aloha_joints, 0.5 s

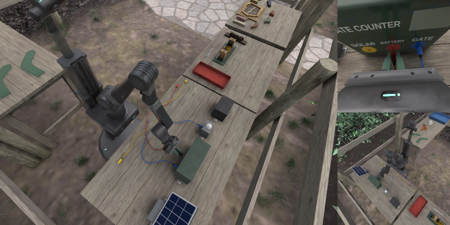R joints -9 46 106 19 -21 -11, 609 -2 54, 74 0 -68, 0 -100 0, 12. Torso joints 482. Base. Camera 667 -315 1087, -24 44 -86, 83 56 5
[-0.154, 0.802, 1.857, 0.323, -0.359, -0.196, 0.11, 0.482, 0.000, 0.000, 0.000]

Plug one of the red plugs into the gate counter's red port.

[-0.145, 0.818, 1.798, 0.346, -0.316, -0.228, 0.00, 0.482, 0.000, 0.000, 0.000]
